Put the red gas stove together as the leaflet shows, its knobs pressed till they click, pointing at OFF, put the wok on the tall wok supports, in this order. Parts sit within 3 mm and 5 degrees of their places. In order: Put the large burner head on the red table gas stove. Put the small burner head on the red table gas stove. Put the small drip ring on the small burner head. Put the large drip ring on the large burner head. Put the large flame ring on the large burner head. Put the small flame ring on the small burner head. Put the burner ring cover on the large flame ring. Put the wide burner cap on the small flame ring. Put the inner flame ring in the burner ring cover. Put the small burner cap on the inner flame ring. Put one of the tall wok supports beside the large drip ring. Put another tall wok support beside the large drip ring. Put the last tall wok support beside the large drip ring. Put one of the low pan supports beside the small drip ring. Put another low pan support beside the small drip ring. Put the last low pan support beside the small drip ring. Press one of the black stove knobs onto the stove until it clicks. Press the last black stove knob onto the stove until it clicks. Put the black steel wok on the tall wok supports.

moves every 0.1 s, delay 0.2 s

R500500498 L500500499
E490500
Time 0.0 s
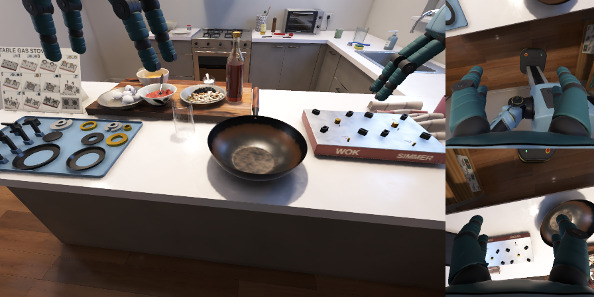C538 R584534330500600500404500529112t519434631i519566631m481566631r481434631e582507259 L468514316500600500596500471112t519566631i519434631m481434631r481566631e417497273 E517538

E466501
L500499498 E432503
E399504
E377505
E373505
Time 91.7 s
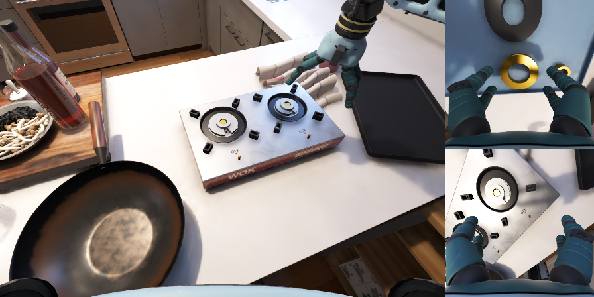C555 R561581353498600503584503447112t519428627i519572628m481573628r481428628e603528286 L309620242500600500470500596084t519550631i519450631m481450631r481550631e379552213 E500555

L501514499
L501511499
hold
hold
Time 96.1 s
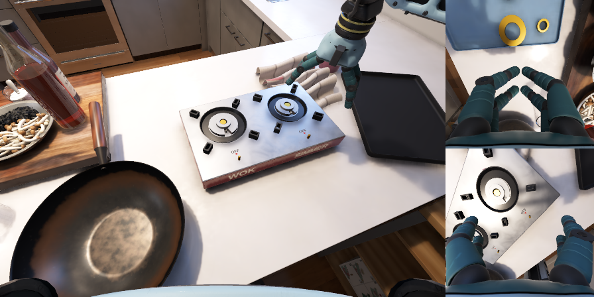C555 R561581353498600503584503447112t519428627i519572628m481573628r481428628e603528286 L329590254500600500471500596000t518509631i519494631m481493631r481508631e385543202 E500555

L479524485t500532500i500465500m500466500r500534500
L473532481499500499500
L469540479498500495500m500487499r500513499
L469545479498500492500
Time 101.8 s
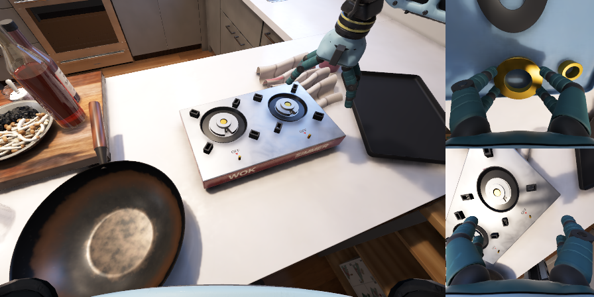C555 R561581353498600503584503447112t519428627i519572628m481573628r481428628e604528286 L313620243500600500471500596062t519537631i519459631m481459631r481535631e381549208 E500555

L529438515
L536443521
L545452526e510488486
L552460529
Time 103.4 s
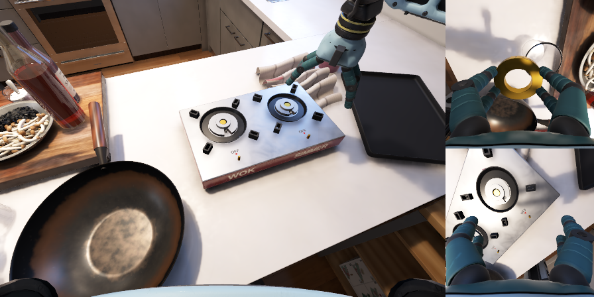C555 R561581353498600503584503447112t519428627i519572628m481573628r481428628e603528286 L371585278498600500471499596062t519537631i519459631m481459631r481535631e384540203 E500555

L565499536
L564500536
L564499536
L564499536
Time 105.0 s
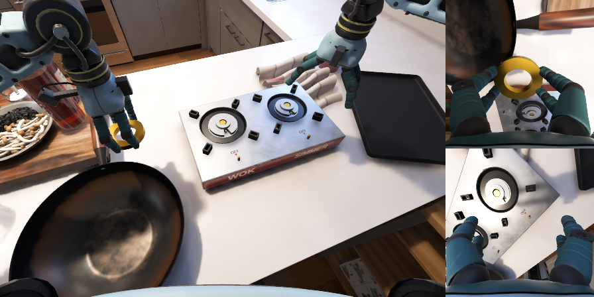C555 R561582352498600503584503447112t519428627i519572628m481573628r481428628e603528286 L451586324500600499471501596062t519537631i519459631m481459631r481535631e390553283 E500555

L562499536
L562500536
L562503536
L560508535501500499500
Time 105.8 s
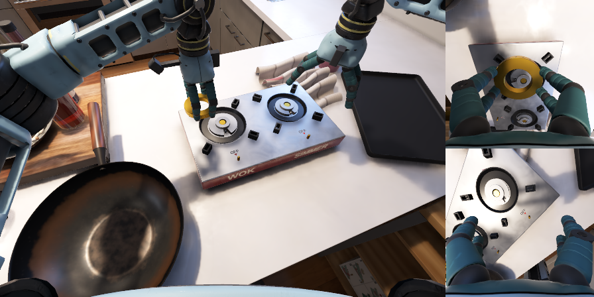C555 R561581352498600503584503447112t519428627i519572628m481573628r481428628e603527285 L490588347500600498471502596062t519537631i519459631m481459631r481535631e428548305 E500555

L515542510
L506534505
L501522502
hold
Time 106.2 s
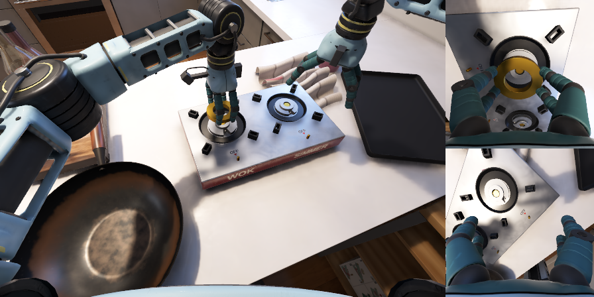C555 R561581352498600503584503447112t519428627i519572628m481573628r481428628e603527285 L501602354500600498471502596062t519537631i519459631m481459631r481535631e442553306 E500555

hold
L498500499
hold
Li501528495m501527495r501475495
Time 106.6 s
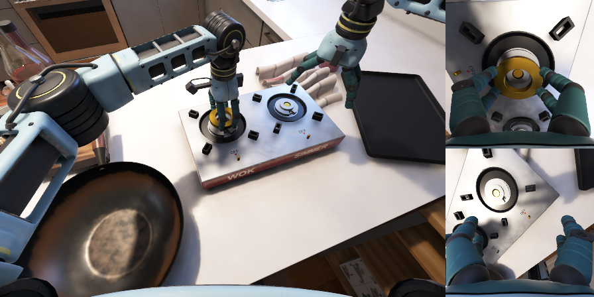C555 R561581352498600503584503447112t519428627i519572628m481573628r481428628e603527285 L502606354500600499471501596062t519537631i519459631m481459631r481535631e442555306 E500555

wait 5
L497499498
hold
hold
L498499499i501528495m501527495r501475495
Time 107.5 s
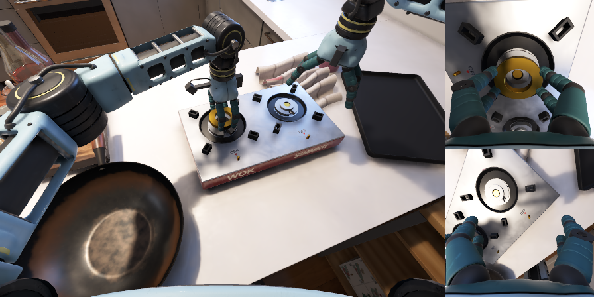C555 R561581352498600503584503447112t519428627i519572628m481573628r481428628e603527285 L501606354500600499471501596062t519537631i519459631m481459631r481535631e441555306 E500555

Li501528495m501527495r501475495
Li501528495m501527495r501475494
Li501527495m501527495r501475494
L499499498i501527495m501527495r501475494
L499501497i501527495m501527495r501475494
L499503497501500499500i501527495m501527495r501475494
L499504497i501527495m501527495r501475494
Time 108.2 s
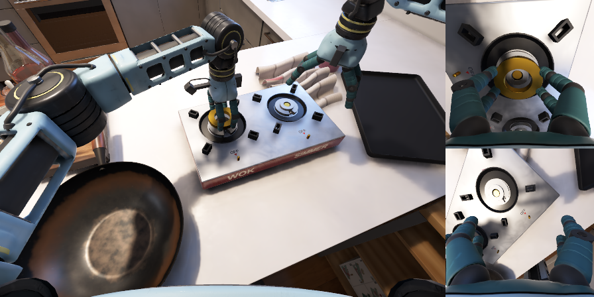C555 R561581352498600503584503447112t519428627i519572628m481573628r481428628e603527285 L501607354500600499471501596062t519537631i519459631m481459631r481535631e441555306 E500555

L499504498i501527495m501527495r501475494
L499505498i501527495m501527495r501475494
L499505498i501527495m501527495r501475494
L499506498i501527495m501527495r501475494
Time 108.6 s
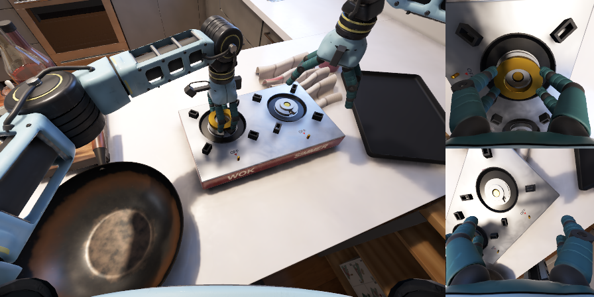C555 R561581352498600503584503447112t519428627i519572628m481573628r481428628e603527285 L501608354501600500471500596062t519537631i519459631m481459631r481535631e440555306 E500555

L499505498i502527495m502527495r501475494
L499504498i502527495m502527495r502475494
L499502498t499485498i502527495m502527495r502475494
Li502527495m502527495r502475494
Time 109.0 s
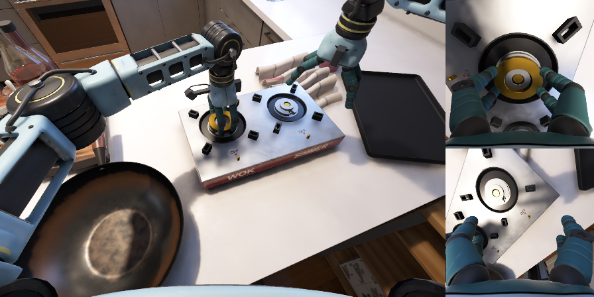C555 R561581352498600503584503447112t519428627i519572628m481573628r481428628e603527285 L501610354501600500471500596062t519537631i519459631m481459631r481535631e440556306 E500555

Li502527495m502527495r502475494
Li502527495m502527495r502475494
L499499499i502527495m502527495r502475494
Li502527495m502527495r502475494
L499500499t500488499i501522497m501522497r501480496
Lt500495500i501508500m501508500r501492500
Lt500501500i500499500m500499500r500501500
Lt500503500i500497500m500497500r500503500
Lt500505500i500495500m500495500r500504500
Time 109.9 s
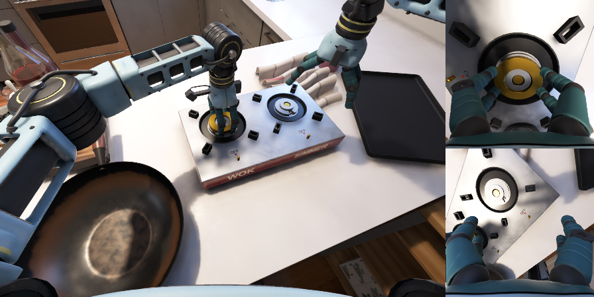C555 R561581352498600503584503447112t519428627i519572628m481573628r481428628e603527285 L501611354501600500471500596063t519538631i519458631m481458631r481536631e440557306 E500555

Lt500515500i500486500m500486500r500517500
L499497499t500513500m500488500
L499488498500501500500t500508500i500494500m500495500r500511500
L498477498500502500500
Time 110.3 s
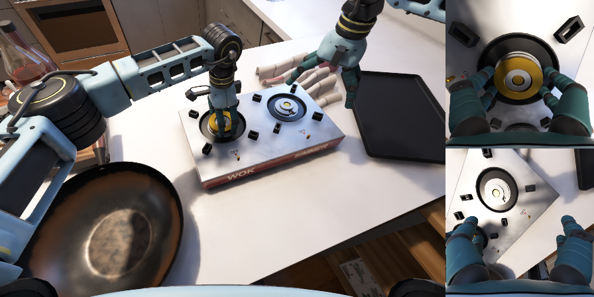C555 R561581352498600503584503447112t519428627i519572628m481573628r481428628e603527285 L501611354501600500471500596082t519548631i519450631m481450631r481545632e440557306 E500555

L492464497500507500500i500502500
L485454495500513500500i500502500
L471450492500519500500
L458453489500523500500
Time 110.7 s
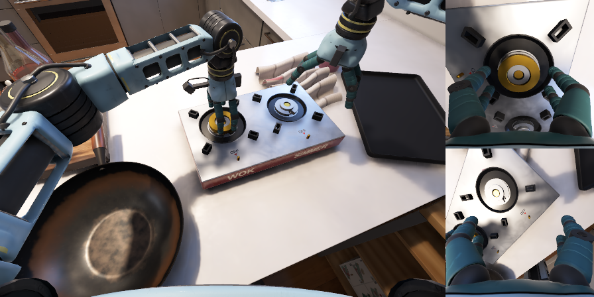C555 R561581352498600503584503447112t519428627i519572628m481573628r481428628e603527285 L500604354501600500475500597089t519552631i519447631m481447631r481552631e439554306 E500555

L445460486500525500500
L437467484500525501500
L432475483499526501500
L430481482499526501500
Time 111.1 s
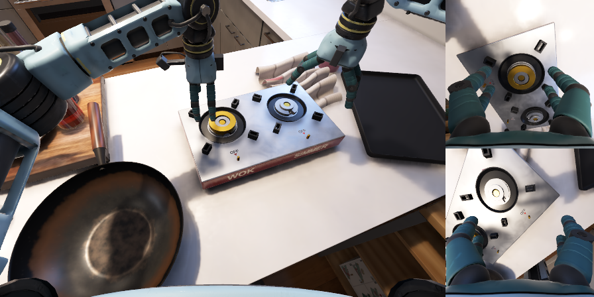C555 R561581352498600503584503447112t519428627i519572628m481573628r481428628e603527285 L487589351501600501499499600088t519552631i519448631m481448631r481552631e428548305 E500555

L429486482499524501500
L428490481500522500500
L427493481500516500500
L427495481500510500500
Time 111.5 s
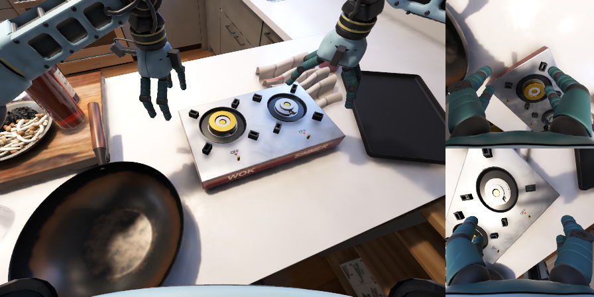C555 R561581352498600503584503447112t519428627i519572628m481573628r481428628e603527285 L466583346501600501526499596088t519552631i519448631m481448631r481552631e410547299 E500555

L427497481500506500500
L427498481
L427499481500503501500
L428500481
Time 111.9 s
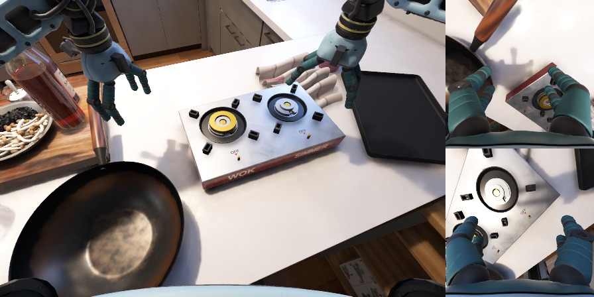C555 R561581352498600503584503447112t519428627i519572628m481573628r481428628e603527285 L443581340502600502538497593088t519552631i519448631m481448631r481552631e394548287 E500555

L432500482500502501500
L437500483500502501500
L448500486
L460500489
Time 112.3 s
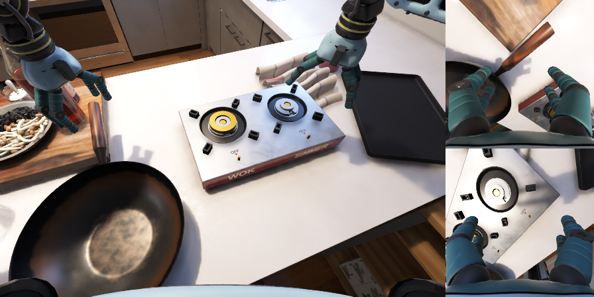C555 R561581352498600503584503447112t519428627i519572628m481573628r481428628e603527286 L421581335502600502540497592088t519552631i519448631m481448631r481552631e383549273 E500555

L476499493499501501500
L488499496
hold
L499499498500500501500
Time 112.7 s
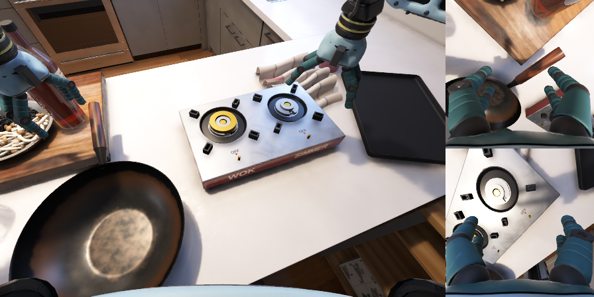C555 R561581352498600503584503447112t519428627i519572628m481573628r481428628e603527286 L408582332502600502542498591088t519552631i519448631m481448631r481552631e378549264 E500555

hold
hold
B499502502
L501500499 B497508510
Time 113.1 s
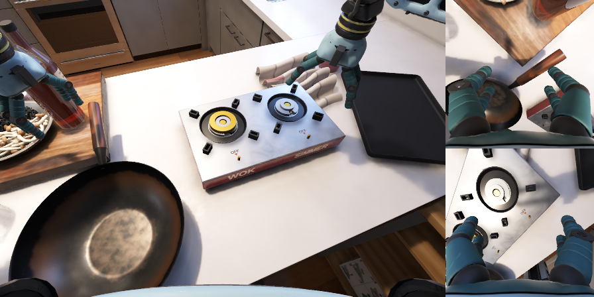C555 R561581352498600503584503447112t519428627i519572628m481573628r481428628e603527286 L408581332501600502542498591088t519552631i519448631m481448631r481552631e378549263 E500555

B494516523
B490526536
B486534547
B482542557
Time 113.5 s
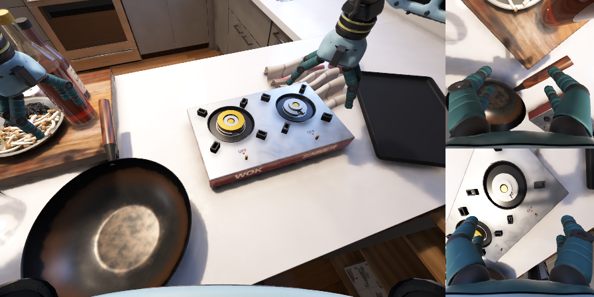C555 R560582352497600503584504446112t519428627i519572628m481573628r481428628e601527285 L407581332500600502542499591088t519552631i519448631m481448631r481552631e376549263 E500555

B480548566
B477553573
B475555578
B474557580
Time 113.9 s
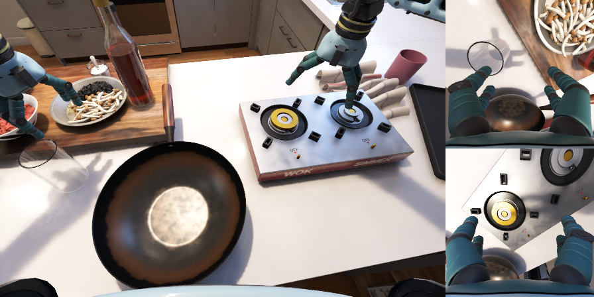C555 R561581352498600503584503447112t519428627i519572628m481573628r481428628e608527283 L408582332501600502542498591088t519552631i519448631m481448631r481552631e382549267 E500555

B475557580
B476556577
B477552573
B479547566
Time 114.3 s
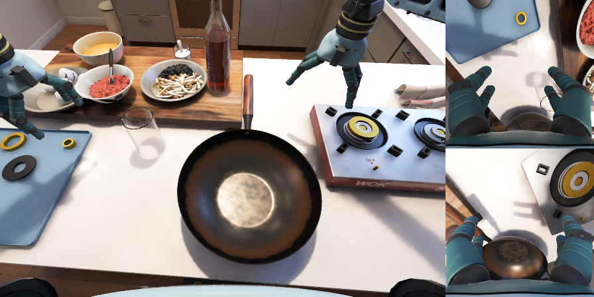C555 R561581352498600503584503447112t519428627i519572628m481573628r481428628e609527283 L408582332501600502542498591088t519552631i519448631m481448631r481552631e383549267 E500555

B482541558
B486535548
B490527536
B493517524
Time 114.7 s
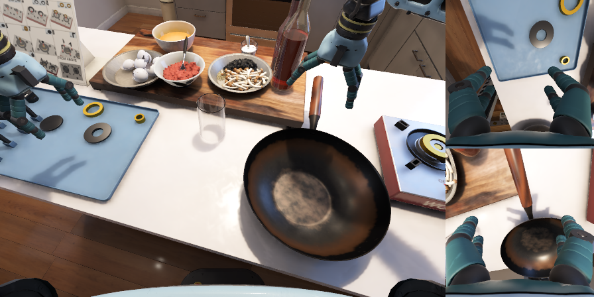C555 R561581352498600503584503447112t519428627i519572628m481573628r481428628e608527285 L409582332501600502542498591088t519552631i519448631m481448631r481552631e382549267 E500555

B497508511
B501505508
B505511515
B508521528
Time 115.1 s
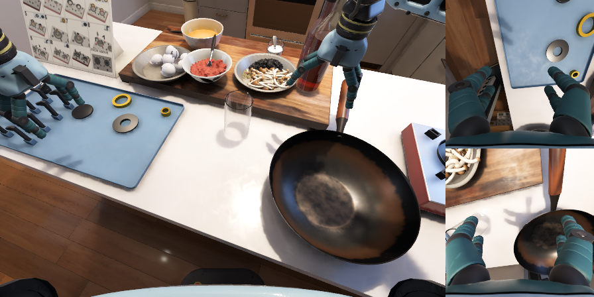C555 R561581353498600503584503447112t519428627i519572628m481573628r481428628e604528286 L409582332501600502542498591088t519552631i519448631m481448631r481552631e379549265 E500555

B510530541
B512539552
B514546562
B516552569
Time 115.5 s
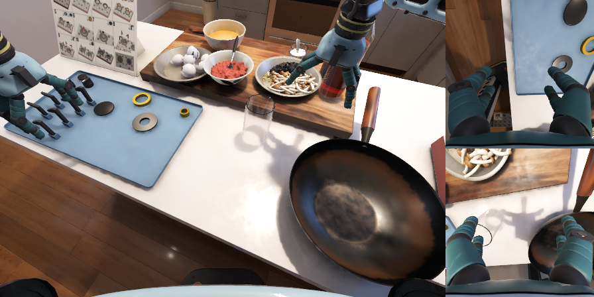C555 R560582353498600503584504447112t519428627i519572628m481573628r481428628e604527283 L407581332500600502542498591088t519552631i519448631m481448631r481552631e379549265 E500555

B517555575
B518558579
B518559581
B517559580
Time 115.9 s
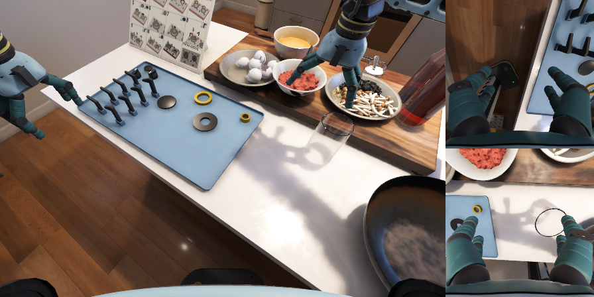C555 R561581352498600503584503447112t519428627i519572628m481573628r481428628e607527281 L408582332501600502542498591088t519552631i519448631m481448631r481552631e382549265 E500555

B516557576
B516553571
B515547564
B513541556
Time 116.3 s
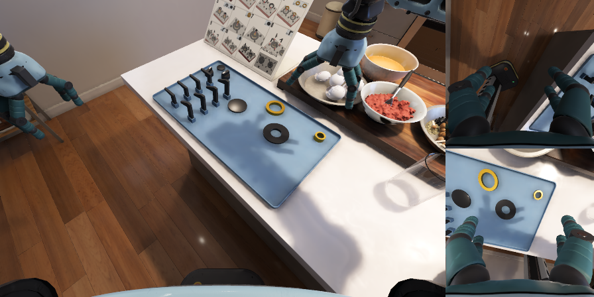C555 R561581352498600503584503447112t519428627i519572628m481573628r481428628e608527281 L408582331501600502542498591088t519552631i519448631m481448631r481552631e383549265 E500555

B511533545
B508524533
B505515521
hold
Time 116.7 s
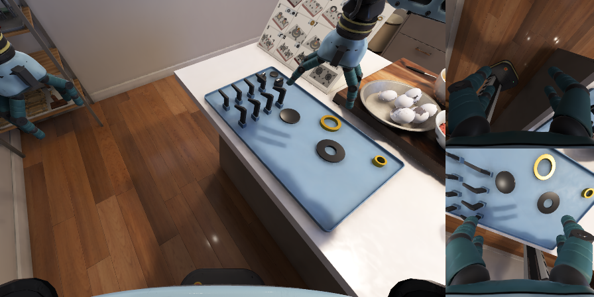C555 R561581352499600503584503447112t519428627i519572628m481573628r481428628e607527283 L408582332501600502542498591088t519552631i519448631m481448631r481552631e381549264 E500555

hold
hold
hold
hold
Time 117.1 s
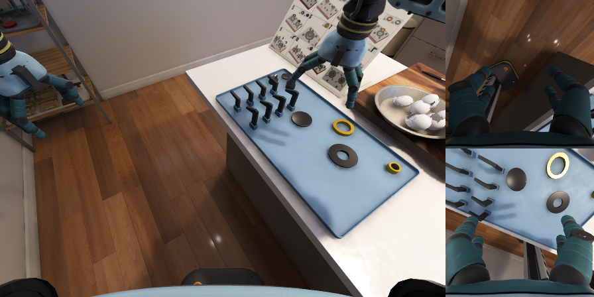C555 R561581352498600503584503447112t519428627i519572628m481573628r481428628e603528286 L408581332501600502542498591088t519552631i519448631m481448631r481552631e378549264 E500555

hold
hold
hold
hold
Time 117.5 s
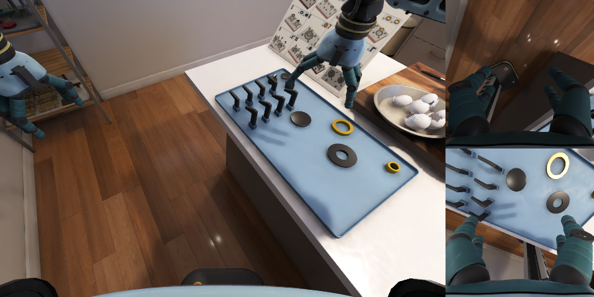C555 R561581352498600503584503447112t519428627i519572628m481573628r481428628e603527286 L408582332501600502542498591088t519552631i519448631m481448631r481552631e379549263 E500555

hold
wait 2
Rm500499500
Rt500501501i500499501r500501501
Rt500503502i500497502m500497502r500503502
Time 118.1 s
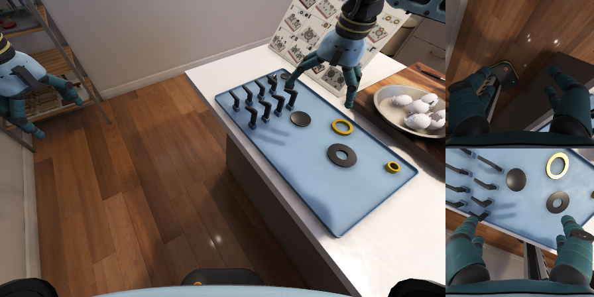C555 R561581352498600503584503447112t519428627i519572628m481573628r481428628e603527286 L408582332501600502542498591088t519552631i519448631m481448631r481552631e378549263 E500555

Rt500505503i500495503m500495503r500505503
Rt500505503i500495503m500495503r500506503
Rm500496502
Ri500498501
hold
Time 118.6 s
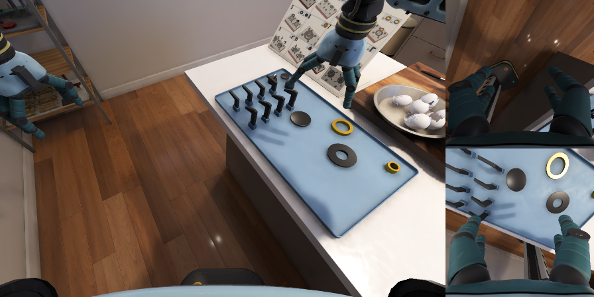C555 R561581352498600503584503447112t519433631i519567631m481568630r481432630e603527286 L408582332501600502542498591088t519552631i519448631m481448631r481552631e378549264 E500555

hold
R508504501499500499500t500507500i500493500m500492500r500507500
R517509503498500498500t500512500i500488500m500488500r500512500
R529515506498501498500t500511500m500488500r500512500
R538521508t500511500i500490500m500489500r500511500
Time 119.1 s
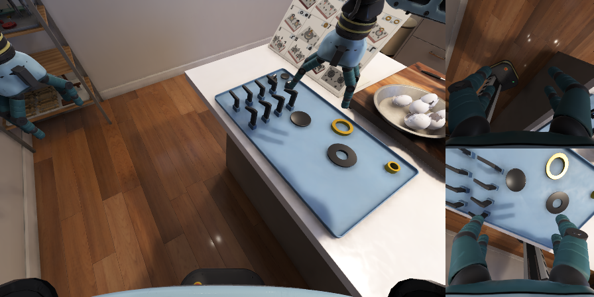C555 R562582353499600503585503447109t519438632i519563632m481563631r481437631e603528286 L408582332501600502542498591088t519552631i519448631m481448631r481552631e378549264 E500555

R546527510499502500500t500511500i500489500m500489500r500511500
R550531511500503500500t500511500i500489500m500489500r500511500
R552534511500507500500t500502500i500496500m500496500r500504500
R552536511500510499500t500514499i500478499m500477499r500523499
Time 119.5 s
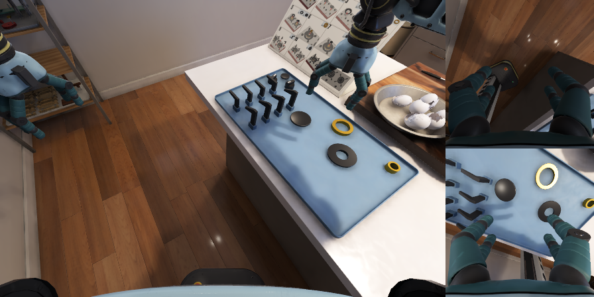C555 R575590356499600500584501445078t519454631i519548632m481547631r481453631e606532285 L408582332501600502542498591088t519552631i519448631m481448631r481552631e378549264 E500555

R550539510500514499500t500502500i500497500m500497500r500503500
R547542510500515499500t500517498i500476497m500476497r500524497
R540543508500515499500t500496500i500506500m500507500r500493500
R532541506501513499500t500495500r500492500
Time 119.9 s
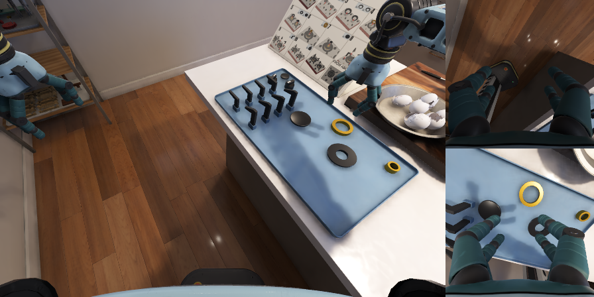C555 R591602360499600500576500435057t519463631i519536632m481535631r481465631e608538285 L408582332501600502542498591088t519552631i519448631m481448631r481552631e378549264 E500555

R521536504501510499500i500512500m500513500
R512528502501507499500e495509506
R506518500
Rm500501500
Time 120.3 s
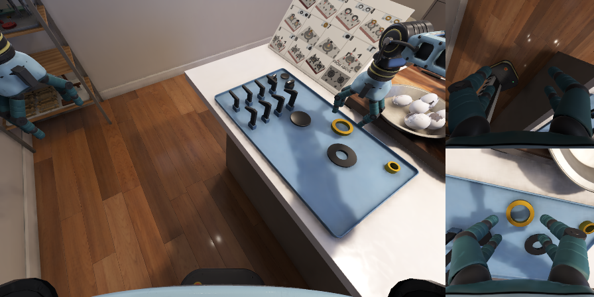C555 R599613362500600499568500427067t519458631i519541632m481541631r481459632e607543286 L408582332501600502542498591088t519552631i519448631m481448631r481552631e378549263 E500555

hold
R500500499
hold
hold
hold
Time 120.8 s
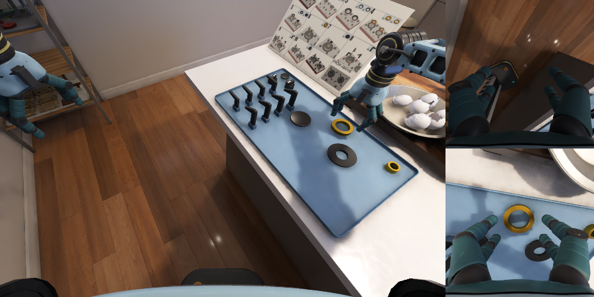C555 R600617362500600500566500425069t519458631i519542631m481543631r481458632e607544287 L408582332501600502542498591088t519552631i519448631m481448631r481552631e378549263 E500555

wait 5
R499499498
hold
hold
hold
R500504499
R500509499500500501500
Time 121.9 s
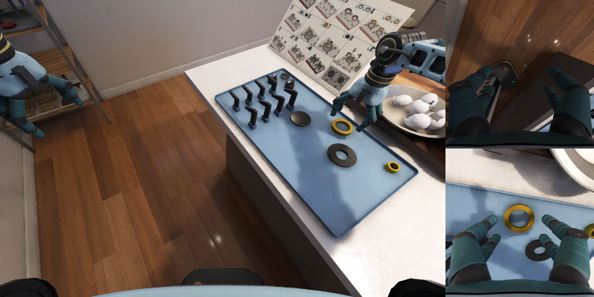C555 R600617362501600500566500425069t519458631i519542631m481543631r481458632e607544287 L408582332501600502542498591088t519552631i519448631m481448631r481552631e378549263 E500555

R499515499
R499519499
R499520499
R500519499
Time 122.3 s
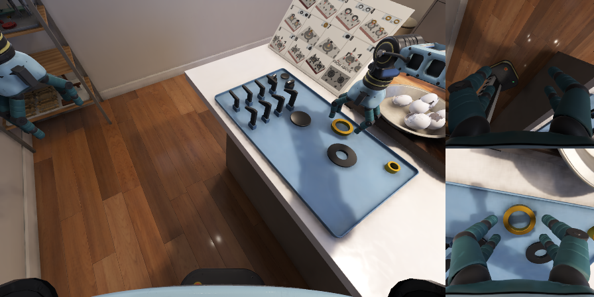C555 R600620362500600500566500425069t519458631i519542631m481543631r481458632e606545288 L408582332501600502542498591088t519552631i519448631m481448631r481552631e378549264 E500555

R500515499
R500511499
hold
hold
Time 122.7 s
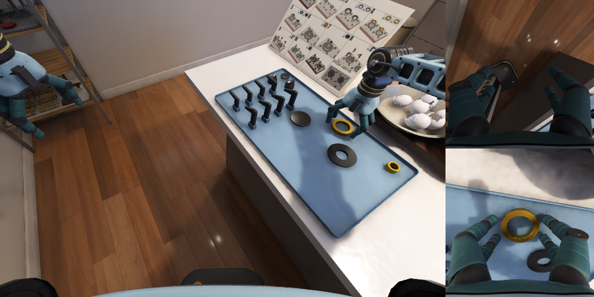C555 R600626362500600500566500425069t519458631i519542631m481543631r481458632e606548289 L408582332501600502542498591088t519552631i519448631m481448631r481552631e378549263 E500555

hold
R500500498
hold
hold
R500500499t500505500i500495500m500495500r500504500
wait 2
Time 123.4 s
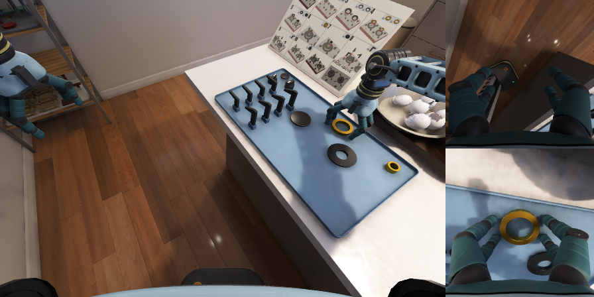C555 R600627362500600500566500425068t519458631i519542631m481543631r481457631e606548289 L408582332501600502542498591088t519552631i519448631m481448631r481552631e378549263 E500555

Rt500505500i500495500m500495500r500504500
Rt500505500i500495500m500495500r500504500
Rt500505500i500495500m500495500r500504500
Rt500505500i500495500m500495500r500505500
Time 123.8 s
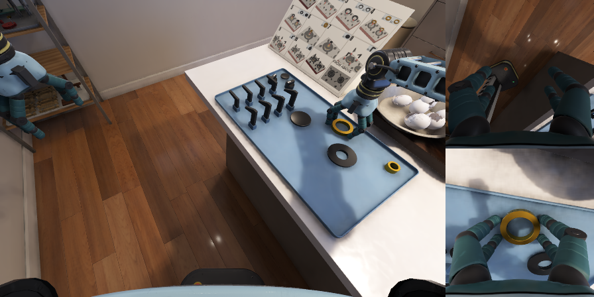C555 R600627362500600500566500425059t519463631i519538631m481538631r481461631e606548289 L408582332501600502542498591088t519552631i519448631m481448631r481552631e378549264 E500555

Rt500505500i500495500m500495500r500505500
Rt500501500i500500499m500495500r500505500
Ri500501500m500500499r500505500
Rr500505500
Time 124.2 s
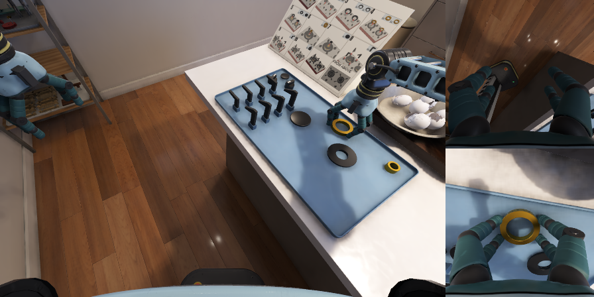C555 R600627362500600500566500425053t519466631i519535631m481534631r481465631e606548289 L408582332501600502542498591088t519552631i519448631m481448631r481552631e378549264 E500555

hold
Rr500505500
Rm500500501r500505500
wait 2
Rr500506500
Rt500501500i500498500m500498500r500502499
Rt500508498i500488498m500488498r500512497
Rt500515497i500478496m500478495r500522494
Rt500518495i500472493m500471492r500528491
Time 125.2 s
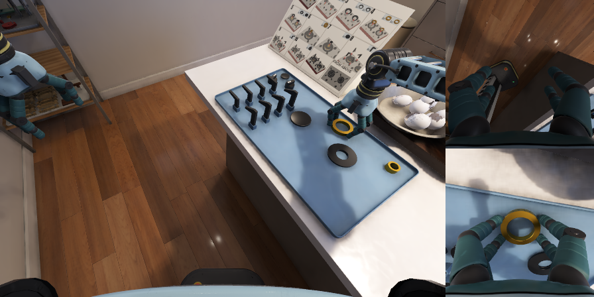C555 R600627362499600500566500425054t519466631i519536631m481536631r481467632e606548289 L408582332501600502542498591088t519552631i519448631m481448631r481552631e378549263 E500555

Rr500526492
Rt500516496i500472493
hold
hold
R500490499501498500500
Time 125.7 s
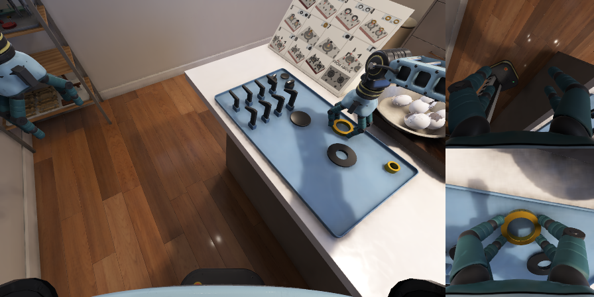C555 R600627362500600500566500425049t519470630i519535631m481534631r481471631e605548289 L408582332501600502542498591088t519552631i519448631m481448631r481552631e378549264 E500555

R500479499501496500500
R501464497500490500500
R501453494500485500500
R502443491500479500500
